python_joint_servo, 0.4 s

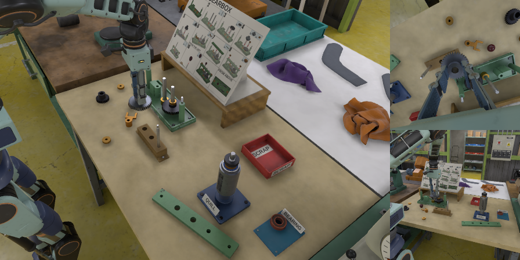R joints -112 -51 -110 111 -56 62 41, 461 -134 183, -1 0 -100, 23 97 0, 34. Torso joints 441. Base. Camera 65 -837 826, 48 52 -71, 76 -64 5
arm.servo_j([-1.956, -0.898, -1.915, 1.939, -0.984, 1.087, 0.711])
arm.gripper.move(0.034)
torso.move(0.441)
base.move(0.000, 0.000, 0.000)

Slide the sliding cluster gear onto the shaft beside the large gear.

arm.servo_j([-2.208, -0.968, -1.934, 1.651, -0.962, 1.226, 0.644])
arm.gripper.move(0.026)
